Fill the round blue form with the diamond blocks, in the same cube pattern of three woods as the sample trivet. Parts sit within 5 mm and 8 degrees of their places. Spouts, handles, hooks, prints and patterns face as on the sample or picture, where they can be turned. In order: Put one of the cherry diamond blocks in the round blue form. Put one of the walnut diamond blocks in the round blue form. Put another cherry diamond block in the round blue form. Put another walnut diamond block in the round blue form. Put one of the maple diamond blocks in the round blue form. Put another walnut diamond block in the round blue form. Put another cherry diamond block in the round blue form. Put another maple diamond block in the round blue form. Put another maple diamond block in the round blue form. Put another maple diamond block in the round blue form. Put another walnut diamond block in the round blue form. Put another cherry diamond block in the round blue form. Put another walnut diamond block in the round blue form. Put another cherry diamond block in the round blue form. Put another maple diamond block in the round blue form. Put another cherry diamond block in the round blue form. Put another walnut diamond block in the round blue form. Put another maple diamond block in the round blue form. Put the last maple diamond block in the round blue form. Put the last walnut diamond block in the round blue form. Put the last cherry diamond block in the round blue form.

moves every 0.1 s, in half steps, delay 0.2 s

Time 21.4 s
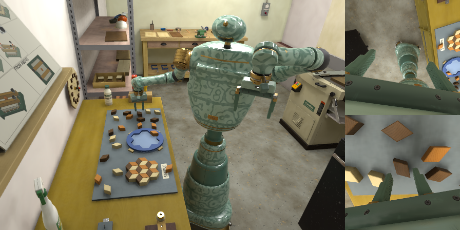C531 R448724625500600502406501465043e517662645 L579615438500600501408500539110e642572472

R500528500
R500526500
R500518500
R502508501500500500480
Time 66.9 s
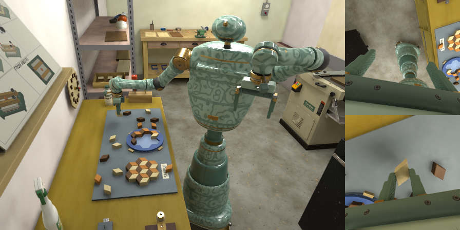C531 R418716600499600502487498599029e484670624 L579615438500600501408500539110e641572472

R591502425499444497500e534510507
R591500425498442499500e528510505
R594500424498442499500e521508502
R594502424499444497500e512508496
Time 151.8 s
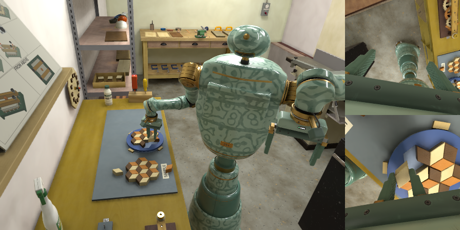C531 R479717534500600501404500529029e536672572 L588615377500600501407500538110e650572412

R508510507500504500500
hold
hold
hold
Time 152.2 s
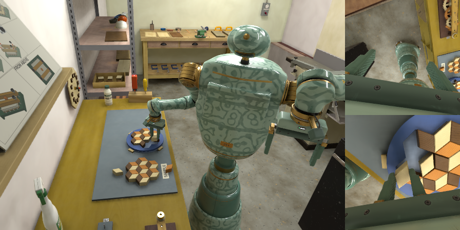C531 R482719538500600501407499536029e545671572 L588615377500600501407500538110e650572412

hold
R500502500
R498506499
R500508500500502500500
R500510500
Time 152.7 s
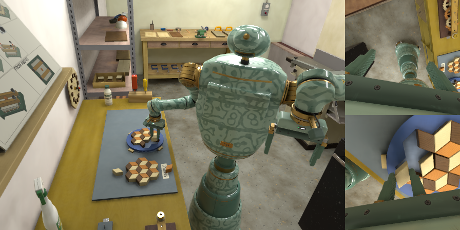C531 R482720538500600501407499536029e546671572 L588615377500600501407500538110e650572412

R500510500500500500500
R500510500
R500512500
R500512500
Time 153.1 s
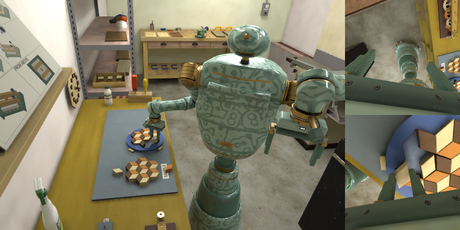C531 R482722538500600501407499537029e546671571 L588615377500600501407500538110e650572412

R500510500
R500510500
R502510501
R504510502
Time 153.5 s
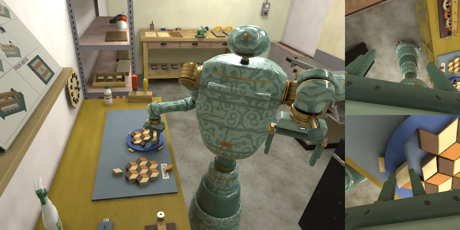C531 R482725538500600501407499537029e546672570 L588615377500600501407500538110e650572412

R504510500
R503506499
R502504501
hold
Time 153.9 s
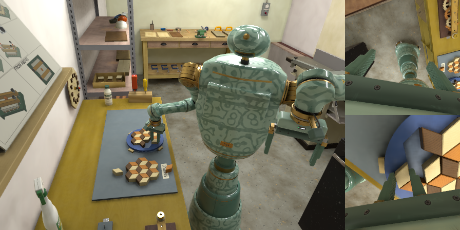C531 R483727538500600501407500537029e547672569 L588615377500600501407500538110e650572412

hold
hold
R500500500500500500510
R500500500500500500506
hold
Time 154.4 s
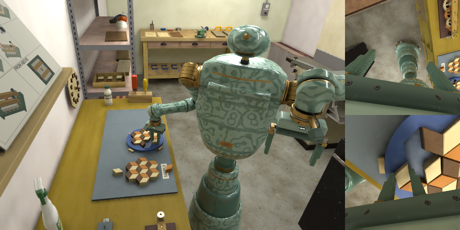C531 R483727538500600501407499537029e548672569 L588615377500600501407500538110e650572412

hold
hold
hold
R500484500e498502499
R499468497500498500508e491500505
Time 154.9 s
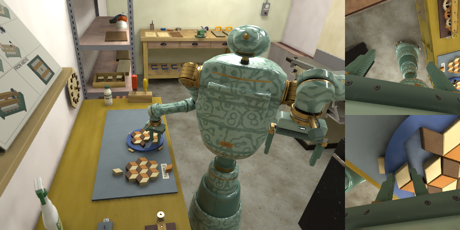C531 R483727538500600501407499537035e548672569 L588615377500600501407500538110e650572412

R484466481500488500500e467504508
R469474459500476500500e438512505
R450486432500462500500e406524492
R437494412501452498500e384530477
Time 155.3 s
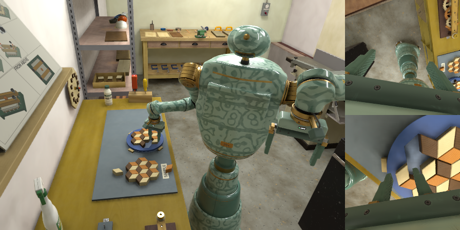C531 R481722535500600501405499531043e545673570 L588615377500600501407500538110e650572412

R431498403500448500500e377526463
R430498402500446500500e381520452
R430496402498444499500e386514441
R428496402497444501500e396508432
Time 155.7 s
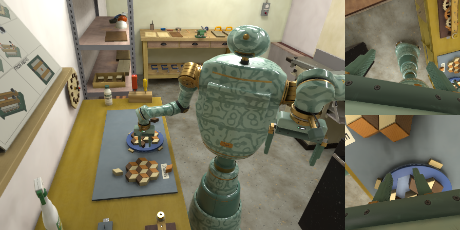C531 R467721516500600502400500496043e522678565 L588616377500600501407500538110e650572412

R428498400499444502500e406502423
R428500400499446502500e415496416
R431506403497448501500e430494413
R437514412497450501500e446492415
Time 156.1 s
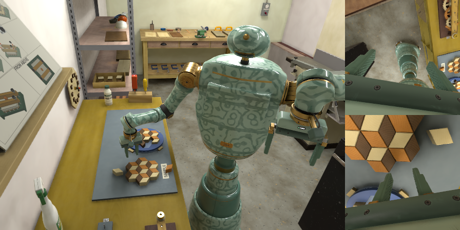C531 R451721495500600503411501455043e498680551 L588615377500600501407500538110e650572412

R452516431497460501500
R468512452497474501500
R485508474497488501500
hold
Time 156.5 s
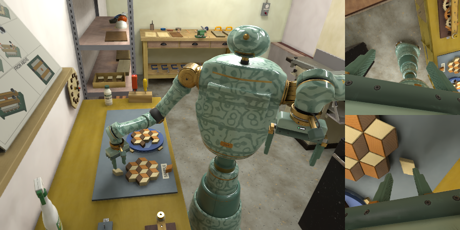C531 R439724478500600502430502429043e485678533 L588615377500600501407500538110e650572412

hold
hold
hold
hold
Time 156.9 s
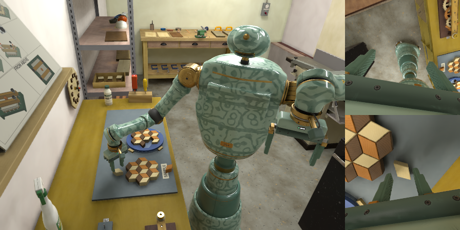C531 R437724476499600502432501426043e483677530 L588615377500600501407500538110e650572412

R499510502
R499522502500498500500
R499528502
R499526502
R500518500
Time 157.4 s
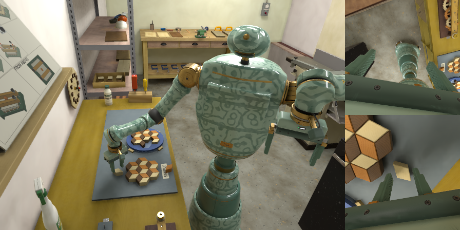C531 R437727476499600501433501426043e484677530 L588615377500600501407500538110e650572412

R502508501500502500480
hold
R503500499
hold
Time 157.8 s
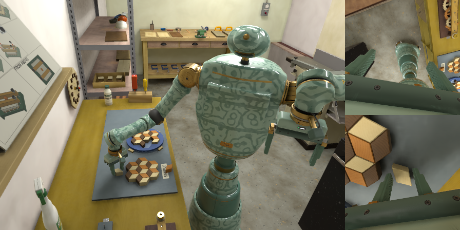C531 R437731476500600502433501426032e484678530 L588615377500600501407500538110e650572412

hold
R500500500500500500492
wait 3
R502472501500498500500
R504444506
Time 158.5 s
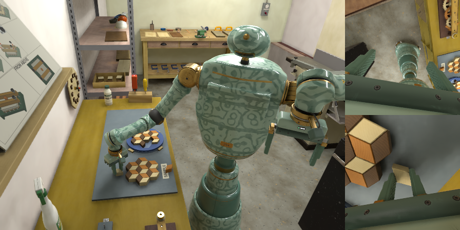C531 R437731476500600502432501426029e484678530 L588615377500600501407500538110e650572412

R513440522500490500500e499496523
R525450540500480500500e506498543
R541462564500470500500e516496571
R552474584501462498500e530492592
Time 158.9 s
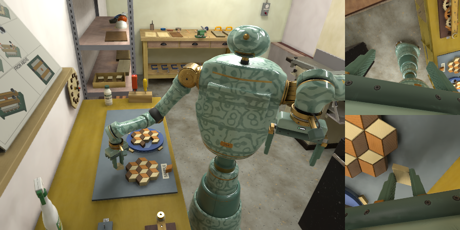C531 R439721479499600501437500423029e484677533 L588616377500600501407500538110e650572412

R560486596501456498500e547492597
R563496601501452498500e563494595
R564502604503452499500e578492590
R564502602503452499500e588488581
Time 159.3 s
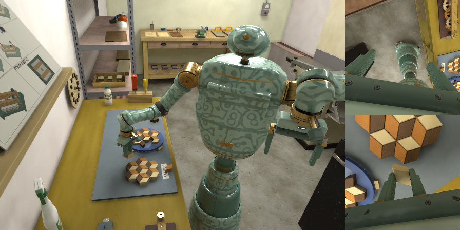C531 R451716497499600501461500408029e491676551 L588615377500600501407500538110e650572412

R563502601502454501500e596484571
R559504595502456501500e600482562
R549508580500462500500e590482545
R537512563501470498500e573486527
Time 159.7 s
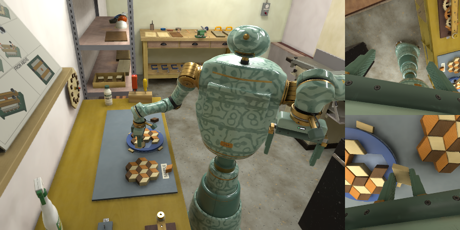C531 R464716518499600501496501400029e510674568 L588616377500600501407500538110e650572412

R525516540503482499500e549492513
R513516520502492501500
R505510509500496500500
R501504503
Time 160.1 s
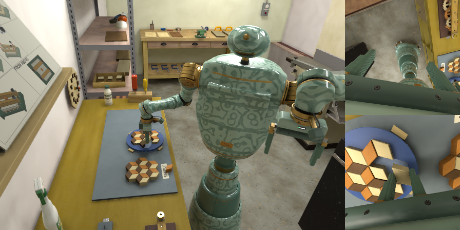C531 R471719529499600501514502401029e526671575 L588615377500600501407500538110e650572412

hold
hold
hold
R500502500500502500500
R500506500
